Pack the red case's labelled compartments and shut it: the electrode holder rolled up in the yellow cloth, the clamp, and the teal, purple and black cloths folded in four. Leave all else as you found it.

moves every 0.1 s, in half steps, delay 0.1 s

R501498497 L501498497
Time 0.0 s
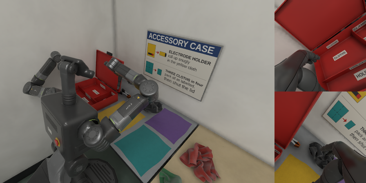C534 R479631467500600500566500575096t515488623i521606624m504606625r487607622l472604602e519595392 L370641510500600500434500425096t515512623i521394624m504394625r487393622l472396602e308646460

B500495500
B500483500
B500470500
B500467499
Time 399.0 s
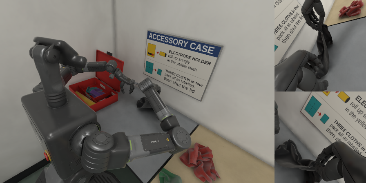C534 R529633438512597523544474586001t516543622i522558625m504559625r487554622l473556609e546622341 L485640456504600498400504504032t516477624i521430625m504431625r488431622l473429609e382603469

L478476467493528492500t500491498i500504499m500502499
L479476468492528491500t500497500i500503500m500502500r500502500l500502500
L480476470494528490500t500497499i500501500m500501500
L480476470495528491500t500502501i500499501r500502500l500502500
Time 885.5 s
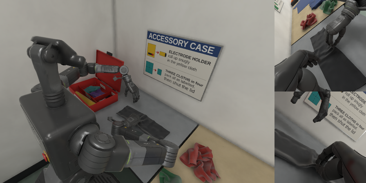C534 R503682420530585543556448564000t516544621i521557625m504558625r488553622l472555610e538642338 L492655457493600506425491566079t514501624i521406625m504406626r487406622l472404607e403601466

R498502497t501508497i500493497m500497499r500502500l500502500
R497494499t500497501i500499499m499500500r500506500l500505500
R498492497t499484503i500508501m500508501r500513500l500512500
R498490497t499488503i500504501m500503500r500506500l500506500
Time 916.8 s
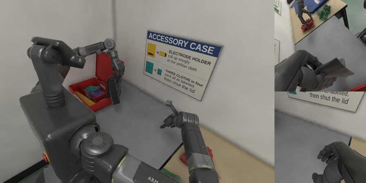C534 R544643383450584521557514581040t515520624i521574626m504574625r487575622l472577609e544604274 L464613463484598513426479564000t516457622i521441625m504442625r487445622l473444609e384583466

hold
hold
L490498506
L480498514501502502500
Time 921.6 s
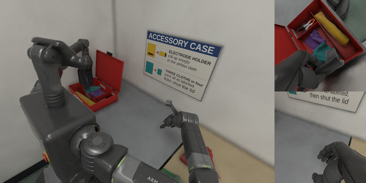C534 R543643383450584521557514581040t515520624i521574626m504574625r487575622l472577609e544604274 L381631538459582540441443557000t516457622i521441625m504442625r487445622l473444609e368591465

hold
L502496496
hold
hold
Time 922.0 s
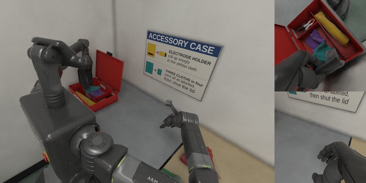C534 R543643383450584521557514581040t515520624i521574626m504574625r487575622l472577609e544604274 L382631538459582540441443557000t516457622i521441625m504442625r487445622l473444609e368591465

hold
hold
hold
hold
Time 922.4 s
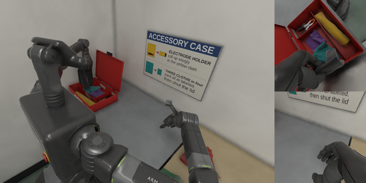C534 R543643383450584521557514581040t515520624i521574626m504574625r487575622l472577609e544604274 L382631538459582540441443557000t516457622i521441625m504442625r487445622l473444609e368591465

hold
hold
hold
hold
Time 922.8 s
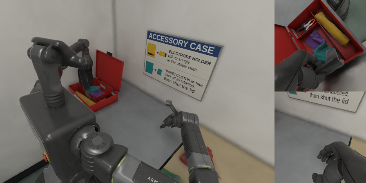C534 R543643383450584521557514581040t515520624i521574626m504574625r487575622l472577609e544604274 L382631538459582540441443557000t516457622i521441625m504442625r487445622l473444609e368591465

L502504496
L504510495e496500498
L506518491e487504498
L511522487501500502500e482508497
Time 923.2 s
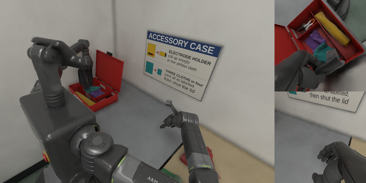C534 R543642383450584521557514581040t515520624i521574626m504574625r487575622l472577609e544603274 L382632538459582540441443557000t516457622i521441625m504442625r487445622l473444609e366591464

L513526483e479514496
L515524482501500502500e478512495
L516526481501500502500
L517526482
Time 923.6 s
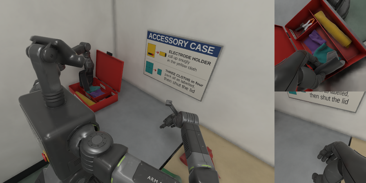C534 R543643383450584521557514581040t515520624i521574626m504574625r487575622l472577609e544603274 L385638535458581540442442557000t516457622i521441625m504442625r487445622l473444609e363593463

L517526482501500502500
L517526482
L515526482503500501500
L516526481503500501500
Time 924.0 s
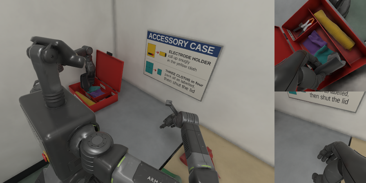C534 R543643383450584521557514581040t515520624i521574626m504574625r487575622l472577609e544603274 L388644532457580541443440556000t516457622i521441625m504442625r487445622l473444609e360596463

L516526481
L517526482501500502500
L517524482502500503500
L518524480
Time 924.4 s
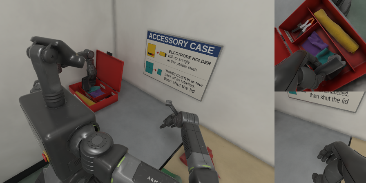C534 R543643383450584521557514581040t515520624i521574626m504574625r487575622l472577609e544603274 L392650528456579542443439555000t516457622i521441625m504442625r487445622l473444609e358598462

L518524480503500501500
L519524481503500501500
L519524481502500503500
L518524480
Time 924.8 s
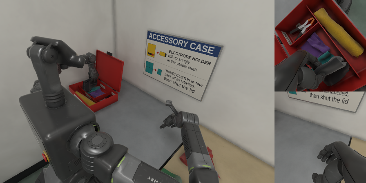C534 R543643383450584521557514581040t515520624i521574626m504574625r487575622l472577609e544603274 L396655524455578544444437554000t516457622i521441625m504442625r487445622l473444609e357600462

L518524480503500501500
L518524480503500501500
L518522480502500503500e503500501
L521522480e505498501
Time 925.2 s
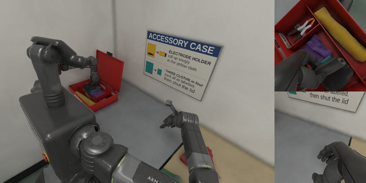C534 R543643383450584521557514581040t515520624i521574626m504574625r487575622l472577609e544603274 L400661520453576545445435553000t516457622i521441625m504442625r487445622l473444609e357601462

L521522480503500501500
L522522478
L518520480501500502500
L517518482
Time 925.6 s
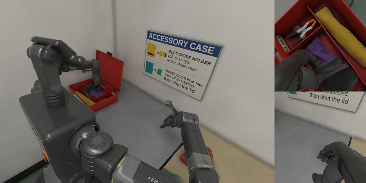C534 R543643383450584521557514581040t515520624i521574626m504574625r487575622l472577609e544603274 L404665517453575546446434552000t516457622i521441625m504442625r487445622l473444609e358602462

L514514485
L509510488
L503504493
L501500497
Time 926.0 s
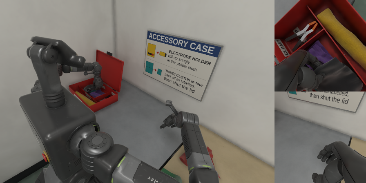C534 R543643383450584521557514581040t515520624i521574626m504574625r487575622l472577609e544603274 L407669514452575546447433552000t516457622i521441625m504442625r487445622l473444609e359603462

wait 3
L502498496
L504500495
L508502493503500501500
L511504491
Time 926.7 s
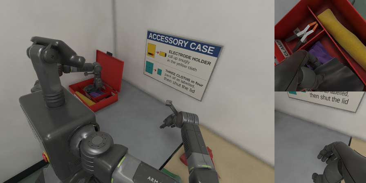C534 R543643383450584521557514581040t515520624i521574626m504574625r487575622l472577609e544603274 L408669513452575546446433552000t516457622i521441625m504442625r487445622l473444609e359603463

L513506490
L513506490
L513504490
L513504490
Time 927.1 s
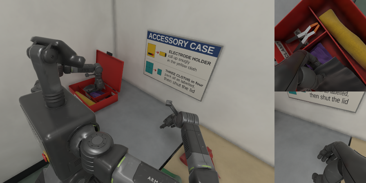C534 R543643383450584521557514581040t515520624i521574626m504574625r487575622l472577609e544603274 L410671511452574547447433551000t516457622i521441625m504442625r487445622l473444609e360604463

L513504490
L513502490
L511500491
L506500491
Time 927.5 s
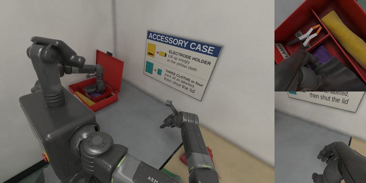C534 R543643383450584521557514581040t515520624i521574626m504574625r487575622l472577609e544603274 L413672509452574547447433551000t516457622i521441625m504442625r487445622l473444609e362604463

hold
hold
hold
hold
hold
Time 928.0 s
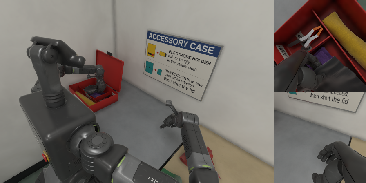C534 R543643383450584521557514581040t515520624i521574626m504574625r487575622l472577609e544603274 L413672509452574547447433551000t516457622i521441625m504442625r487445622l473444609e362604463

L502498499
L502498496
L508496493499500498500
L508494490
L510494489496500498500
L511496491
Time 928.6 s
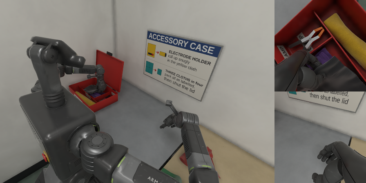C534 R543643383450584521557514581040t515520624i521574626m504574625r487575622l472577609e544603274 L415672507452575546446434552000t516457622i521441625m504442625r487445622l473444609e362604464

L509496492
L508494490498500497500
L510494489
L509494492498498497500
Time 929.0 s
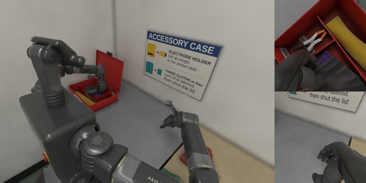C534 R544643383450584521557514581040t515520624i521574626m504574625r487575622l472577609e544603274 L417671505454577545445436553000t516457622i521441625m504442625r487445622l473444609e362604464

L508496493
L504496495
L502498496
hold
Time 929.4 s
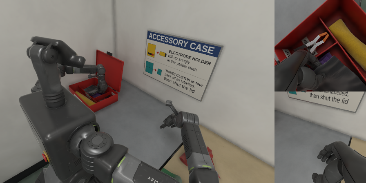C534 R543643383450584521557514581040t515520624i521574626m504574625r487575622l472577609e544603274 L419671504454577544444437553000t516457622i521441625m504442625r487445622l473444609e363604464

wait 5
L497498499
hold
hold
hold
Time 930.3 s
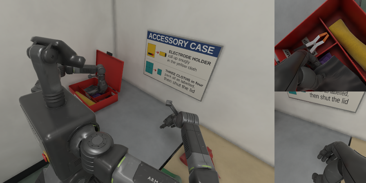C534 R543643383450584521557514581040t515520624i521574626m504574625r487575622l472577609e544603274 L418671504454577544444437553000t516457622i521441625m504442625r487445622l473444609e363604464

L501496497497502499500t501487495i500510497m500504499l500499500
L502494496t500498499i500503499m500500499r500496500l499495500
Lt499510501i500497500m500495500r500491500l500494500
Lt498510502i500498500m500498500r500494500l500494500
L502494496t499516502i500492500m500493501r500492500l500492500
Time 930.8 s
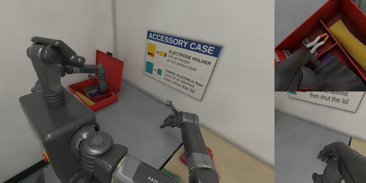C534 R543643383450584521557514581040t515520624i521574626m504574625r487575622l472577609e544603274 L419670504455578543444437555006t516461623i521441625m504439624r487439622l472439609e363604464

L506492491t499508502i500496501m500497501r500497500l500495500
L510490489t500508500i500493500m500493500r500493500l500492500
L510488489t500502500i500498500m500498500r500498500l500497500
L510488489t500505500i500495500m500495500r500495500l500494500
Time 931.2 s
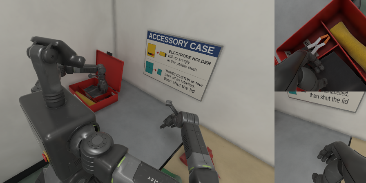C534 R543643383450584521557514581040t515520624i521574626m504574625r487575622l472577609e544603274 L420669502455578543444437555025t515473624i521434625m504433625r487433622l472431609e364604464

L510488489t500502500i500498500m500498500r500498500l500498500e503490501
L510488489t500504500i500496500m500496500r500496500l500496500
L510490489t500502500i500498500m500498500l500499500
L510490489t500503500i500497500m500497500r500497500l500497500
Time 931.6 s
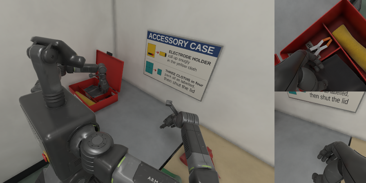C534 R543643383450584521557514581040t515520624i521574626m504574625r487575622l472577609e544603274 L423667500455578543444437554032t515477624i521430625m504429625r487429622l472427609e365602464

L510490489i500498500
L510488489t500502500i500498500m500498500r500498500l500497500
L509488488t500502500i500498500m500498500r500498500
L509488488
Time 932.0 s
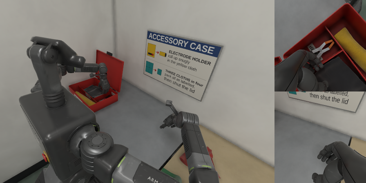C534 R544643383450584521557514581040t515520624i521574626m504574625r487575622l472577609e544603274 L425665498455578543444437554037t515479624i521427625m504427625r487426622l472424609e366602465

L508490490t501502500l500499500
L508488490i500499500
L506486491
L506486491499500498500
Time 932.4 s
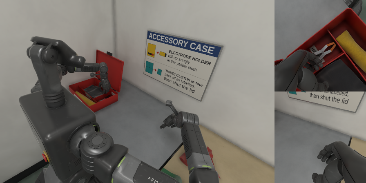C534 R544643383450584521557514581040t515520624i521574626m504574625r487575622l472577609e544603274 L427663497455578543444437555040t515481624i521426625m504426625r487425622l472423610e366601465

L506486491m500499500r501499500
L506484491
L506484491
L508486493499500498500
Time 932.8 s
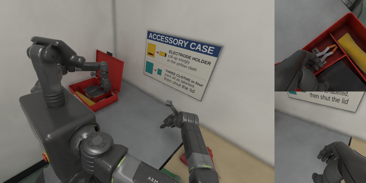C534 R544643383450584521557514581040t515520624i521574626m504574625r487575622l472577609e544603274 L428660495455578543444438555041t515481624i521425625m504425625r488425622l472423610e367600465

L508488493t500501500i500499500l500499500
L506490494
L503490493
L500488496
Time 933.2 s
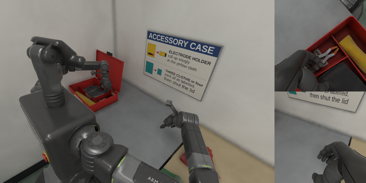C534 R544643383450584521557514581040t515520624i521574626m504574625r487575622l472577609e544603274 L430658494456579543443439555042t515481624i521425625m504425625r488424622l472422610e367600465

L499486498499500498500
L498478501498500497500
L497470499495500496500
L497468499
